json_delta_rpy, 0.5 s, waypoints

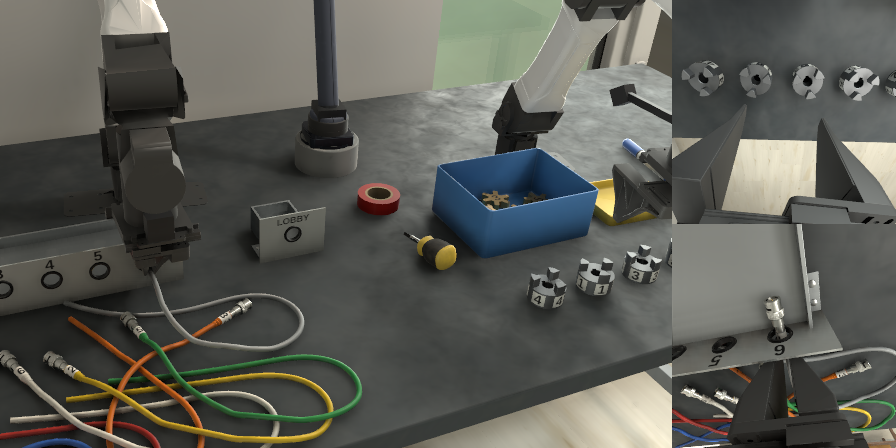R 290 -298 38, 3 0 -100, -15 99 0, 8. L 397 294 113, -7 -1 -100, 2 100 -1, 75. Camera 1107 -322 591, -82 25 -52, 27 96 5

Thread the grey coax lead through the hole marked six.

{"right": {"position": {"x": 1.9, "y": 0.0, "z": -0.2}, "rotation": {"roll": 0.0, "pitch": 1.1, "yaw": 0.0}, "grip": 0.76}, "left": {"position": {"x": 0.0, "y": -0.1, "z": 0.0}}}
